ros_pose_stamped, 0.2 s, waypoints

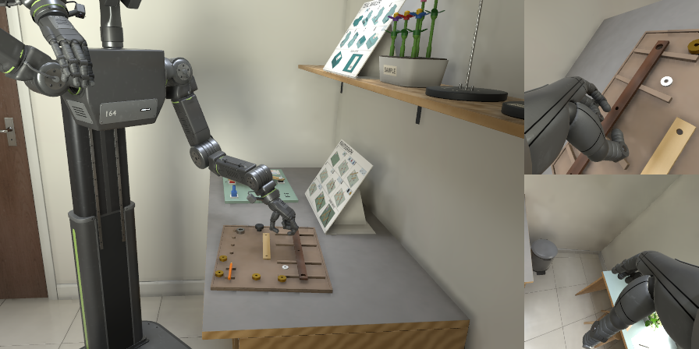R 453 -306 581, 0 0 -100, 100 0 0, 81, tips 13 -10 103, 18 89 104, 3 90 105, -11 90 102, -24 88 86. L 518 285 71, 0 -2 -100, -93 -36 1, 17, tips 14 -19 91, 14 -60 91, 6 -37 62, -8 -34 55, -18 -32 50. Base. Camera 1264 -676 657, -63 72 -30, 74 67 3
right_pose: {position: {x: 0.4535, y: -0.3060, z: 0.5814}, orientation: {x: -0.707, y: -0.707, z: 0.001, w: 0.000}}
right_gripper: {position: 0.0806}
right_thumb: {thumb_x: 0.0125, thumb_y: -0.0104, thumb_z: 0.1033}
right_index: {index_x: 0.0177, index_y: 0.0890, index_z: 0.1043}
right_middle: {middle_x: 0.0033, middle_y: 0.0896, middle_z: 0.1053}
right_ring: {ring_x: -0.0105, ring_y: 0.0899, ring_z: 0.1022}
right_little: {little_x: -0.0237, little_y: 0.0878, little_z: 0.0858}
left_pose: {position: {x: 0.5184, y: 0.2845, z: 0.0713}, orientation: {x: 0.824, y: -0.567, z: 0.006, w: 0.008}}
left_gripper: {position: 0.0166}
left_thumb: {thumb_x: 0.0138, thumb_y: -0.0190, thumb_z: 0.0906}
left_index: {index_x: 0.0139, index_y: -0.0598, index_z: 0.0912}
left_middle: {middle_x: 0.0055, middle_y: -0.0367, middle_z: 0.0621}
left_ring: {ring_x: -0.0082, ring_y: -0.0343, ring_z: 0.0549}
left_little: {little_x: -0.0180, little_y: -0.0325, little_z: 0.0500}
base: {forward: 0.0000, left: 0.0000, turn_left: 0.000}

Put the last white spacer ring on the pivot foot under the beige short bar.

right_pose: {position: {x: 0.4535, y: -0.3059, z: 0.5813}, orientation: {x: -0.707, y: -0.707, z: 0.000, w: 0.000}}
left_pose: {position: {x: 0.5900, y: 0.2115, z: 0.0442}, orientation: {x: 0.776, y: -0.631, z: 0.000, w: -0.002}}
left_gripper: {position: 0.0167}
left_thumb: {thumb_x: 0.0140, thumb_y: -0.0185, thumb_z: 0.0903}
left_index: {index_x: 0.0140, index_y: -0.0591, index_z: 0.0911}
left_middle: {middle_x: 0.0055, middle_y: -0.0368, middle_z: 0.0618}
left_ring: {ring_x: -0.0082, ring_y: -0.0343, ring_z: 0.0533}
left_little: {little_x: -0.0173, little_y: -0.0325, little_z: 0.0494}
base: {forward: -0.0002, left: -0.0001, turn_left: 0.000}
